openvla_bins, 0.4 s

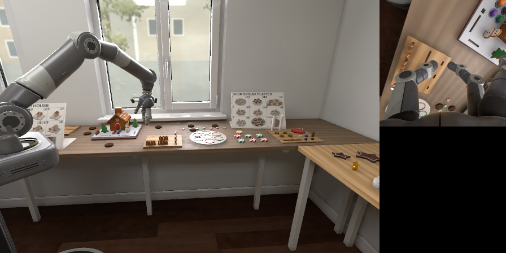R -287 -39 1244, -14 91 39, -50 -40 77, 22, tips 0 -24 176, 30 124 157, 0 22 178, -30 125 157. Base. Camera 505, -1 -95 -32

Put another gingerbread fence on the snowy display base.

198 150 123 117 179 153 37 128 128 128 128 128 128 128 128 128 128 128 128 128 128 128
